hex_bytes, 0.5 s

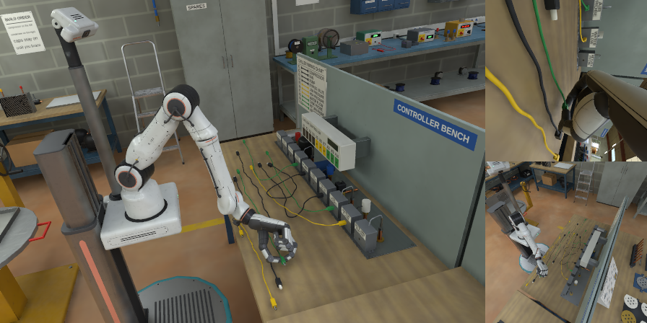R 50 891 874, 19 62 -76, 97 0 24, 0, tips 23 51 154, 26 81 157, 9 64 89, -14 60 80, -31 60 72. Base. Camera 912, -5 47 88, 99 11 0

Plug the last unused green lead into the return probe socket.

6B29B26034D682C73FFF67F87E680D7FC81780D8008008007F680F7F67FB8007F7800800800
